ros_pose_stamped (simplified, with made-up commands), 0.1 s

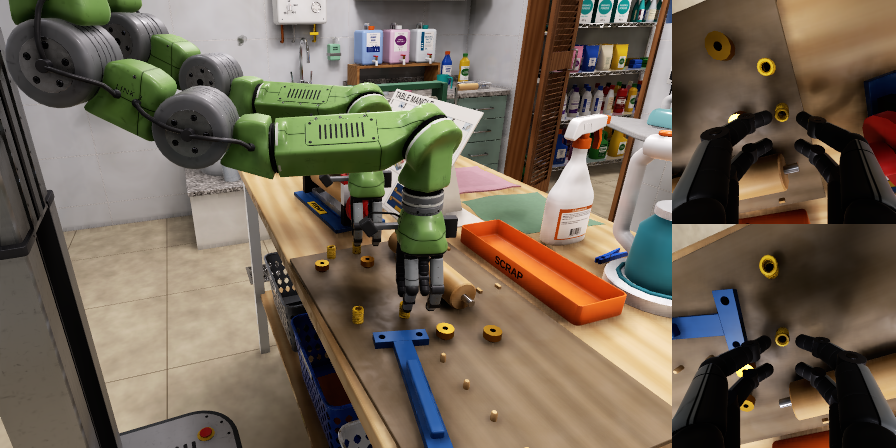R 487 -356 46, 1 0 -100, 35 94 0, 26, tips 18 -21 147, 18 21 147, -18 21 147, -18 -21 146. L 510 -122 47, 0 -1 -100, 35 94 0, 26, tips 18 21 147, 18 -21 146, -18 -21 147, -18 21 147. Base. Camera 140 -877 443, 34 85 -40, 92 -38 -1
right_pose: {position: {x: 0.4873, y: -0.3562, z: 0.0463}, orientation: {x: 0.177, y: 0.984, z: 0.000, w: 0.003}}
right_gripper: {position: 0.0263}
right_thumb: {thumb_x: 0.0183, thumb_y: -0.0214, thumb_z: 0.1467}
right_index: {index_x: 0.0184, index_y: 0.0210, index_z: 0.1469}
right_middle: {middle_x: -0.0184, middle_y: 0.0211, middle_z: 0.1467}
right_ring: {ring_x: -0.0184, ring_y: -0.0210, ring_z: 0.1464}
left_pose: {position: {x: 0.5104, y: -0.1224, z: 0.0471}, orientation: {x: 0.176, y: 0.984, z: -0.003, w: 0.001}}
left_gripper: {position: 0.0258}
left_thumb: {thumb_x: 0.0183, thumb_y: 0.0207, thumb_z: 0.1465}
left_index: {index_x: 0.0184, index_y: -0.0211, index_z: 0.1464}
left_middle: {middle_x: -0.0184, middle_y: -0.0211, middle_z: 0.1468}
left_ring: {ring_x: -0.0184, ring_y: 0.0209, ring_z: 0.1466}
base: {forward: 0.0000, left: 0.0000, turn_left: 0.000}

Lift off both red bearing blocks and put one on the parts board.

right_pose: {position: {x: 0.4875, y: -0.3565, z: 0.0704}, orientation: {x: 0.177, y: 0.984, z: 0.000, w: 0.002}}
right_gripper: {position: 0.0260}
right_thumb: {thumb_x: 0.0183, thumb_y: -0.0211, thumb_z: 0.1467}
right_index: {index_x: 0.0184, index_y: 0.0206, index_z: 0.1464}
right_middle: {middle_x: -0.0184, middle_y: 0.0213, middle_z: 0.1465}
right_ring: {ring_x: -0.0184, ring_y: -0.0210, ring_z: 0.1463}
left_pose: {position: {x: 0.5099, y: -0.1221, z: 0.0732}, orientation: {x: 0.177, y: 0.984, z: -0.002, w: 0.000}}
left_gripper: {position: 0.0256}
left_thumb: {thumb_x: 0.0183, thumb_y: 0.0206, thumb_z: 0.1465}
left_index: {index_x: 0.0184, index_y: -0.0209, index_z: 0.1464}
left_middle: {middle_x: -0.0184, middle_y: -0.0209, middle_z: 0.1469}
left_ring: {ring_x: -0.0184, ring_y: 0.0201, ring_z: 0.1462}
base: {forward: 0.0002, left: -0.0001, turn_left: 0.000}
